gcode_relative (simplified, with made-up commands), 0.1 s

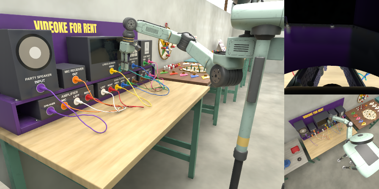R 777 46 175, 13 0 -99, 1 -100 0, 13. Base. Camera 102 976 369, 49 -82 -31, -86 -52 1

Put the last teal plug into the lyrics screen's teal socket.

G91 G1 X2.3 Y0.0 Z-0.1 A-0.1 B-0.4 C0.1 S0.0
